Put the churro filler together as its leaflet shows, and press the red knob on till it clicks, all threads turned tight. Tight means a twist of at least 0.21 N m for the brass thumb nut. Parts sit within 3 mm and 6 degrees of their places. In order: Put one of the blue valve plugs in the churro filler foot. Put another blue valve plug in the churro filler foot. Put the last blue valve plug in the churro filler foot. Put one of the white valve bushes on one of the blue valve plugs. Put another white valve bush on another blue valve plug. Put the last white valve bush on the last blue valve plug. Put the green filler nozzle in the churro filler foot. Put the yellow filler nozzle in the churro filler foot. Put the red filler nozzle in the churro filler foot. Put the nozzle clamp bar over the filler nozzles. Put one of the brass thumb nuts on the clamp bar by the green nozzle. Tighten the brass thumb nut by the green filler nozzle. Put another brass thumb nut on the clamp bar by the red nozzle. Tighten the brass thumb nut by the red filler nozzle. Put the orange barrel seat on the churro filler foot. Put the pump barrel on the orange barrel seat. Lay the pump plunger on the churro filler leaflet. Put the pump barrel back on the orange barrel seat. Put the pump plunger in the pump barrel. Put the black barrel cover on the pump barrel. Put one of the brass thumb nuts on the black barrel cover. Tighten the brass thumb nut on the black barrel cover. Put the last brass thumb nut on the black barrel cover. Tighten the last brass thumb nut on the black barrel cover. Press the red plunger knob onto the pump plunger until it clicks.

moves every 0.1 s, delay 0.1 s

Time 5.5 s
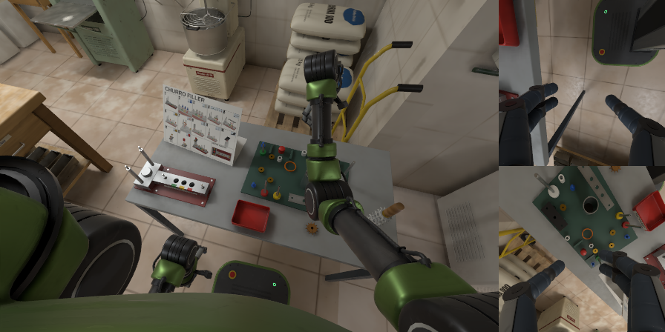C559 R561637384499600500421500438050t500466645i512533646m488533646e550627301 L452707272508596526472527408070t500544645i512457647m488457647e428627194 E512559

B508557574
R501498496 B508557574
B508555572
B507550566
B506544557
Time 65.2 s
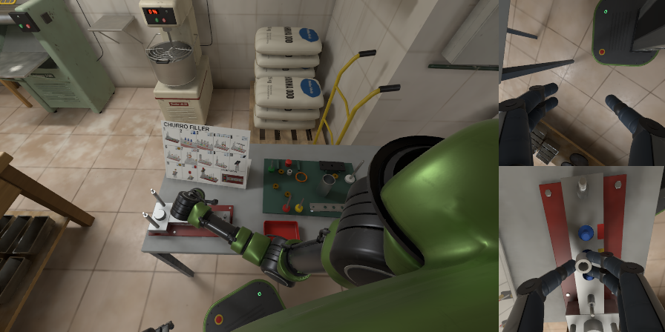C554 R451709341502600502497502400011t500485643i512515645m488513645e524654281 L440709232489596525538528411070t500544645i512457647m488457647e471628157 E472554

R506485500
R512479501
R521481501t500530482i500472486
R528488500
R526496500499500501500
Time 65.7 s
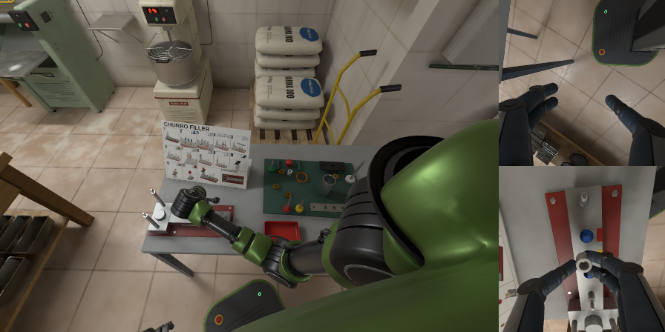C554 R453705340503600501497502400011t500486643i512515646m488513645e527654279 L440708232490596525538527411070t500544645i512457647m488457647e472628156 E472554

R520500500497500502500
R511504501
R506507501
R503509500
R502510499
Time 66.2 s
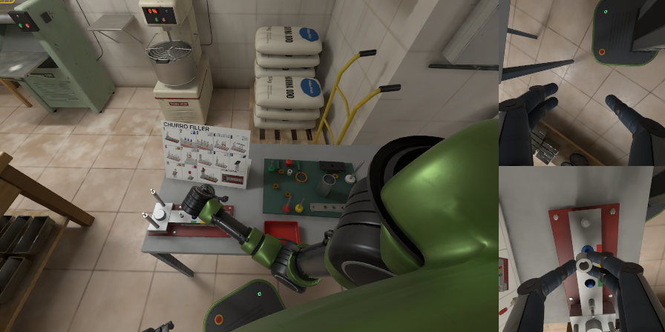C554 R461704341501600499497499400011t500486643i512515646m488513645e532655277 L440708232489596525538527411070t500544645i512457647m488457647e471628156 E472554

R502512498
R502513499
R502514499
R502514500
R502514499
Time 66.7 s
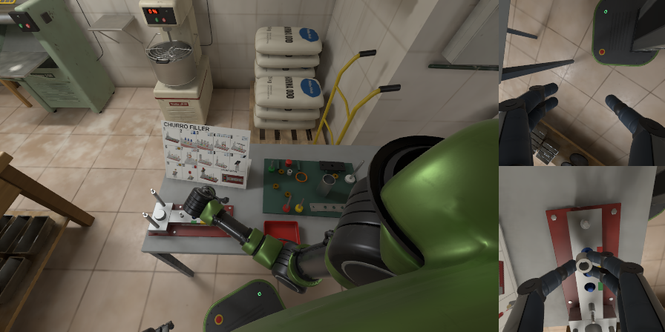C554 R461706341501600499497499400011t500486643i512515646m488513645e532655277 L440709232489596525538527411070t500544645i512457647m488457647e471628157 E472554

R502514499
R502513499
R503514498
hold
hold
